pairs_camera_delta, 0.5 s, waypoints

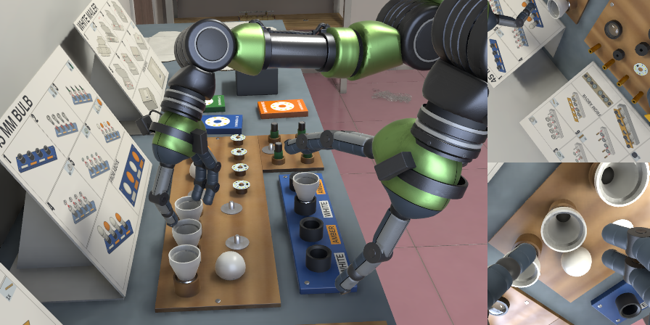R -85 64 919, 5 87 49, 58 -43 70, 53, tips 0 -36 145, 12 35 147, -12 35 146. L 84 49 626, -61 39 69, 27 92 -29, 126, tips 0 75 145, 12 -74 147, -12 -74 147. Base. Camera 581, -2 -89 -46

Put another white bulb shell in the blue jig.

R: position x=-4 y=+29 z=+13 rotation rx=-0.2 ry=+0.0 rz=+0.5 thumb thumb_x=+0 thumb_y=+2 thumb_z=+0 index index_x=+0 index_y=-1 index_z=+0 middle middle_x=+0 middle_y=-1 middle_z=+0 | L: position x=+1 y=+0 z=+0 | base forward=+0 left=+0 turn_left=+0.0
